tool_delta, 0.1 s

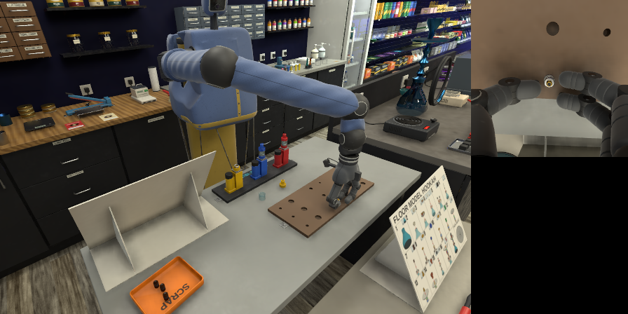R 353 625 757, 0 100 0, 78 0 63, 20, tips 0 -22 159, 15 20 160, -15 20 160. Base. Camera 640, -3 48 88, 100 5 0

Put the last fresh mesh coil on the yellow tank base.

R500500501500500500494t500504500i500496500m500496500 B500500500
